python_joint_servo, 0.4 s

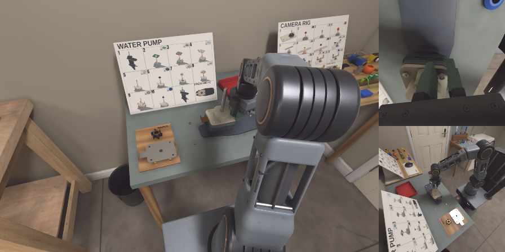R joints 23 13 107 2 59 -128, 446 -155 98, 2 3 -100, -97 -24 -2, 18. Torso joints 424. Base. Head -14 49. Camera 14 147 590, 64 -16 -75, -25 -97 0
arm.servo_j([0.395, 0.233, 1.868, 0.037, 1.035, -2.231])
arm.gripper.move(0.018)
torso.move(0.424)
base.move(0.000, 0.000, 0.000)
head.move(-0.249, 0.848)

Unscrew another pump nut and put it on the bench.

arm.servo_j([0.401, 0.218, 1.887, 0.043, 1.027, -1.808])
arm.gripper.move(0.015)
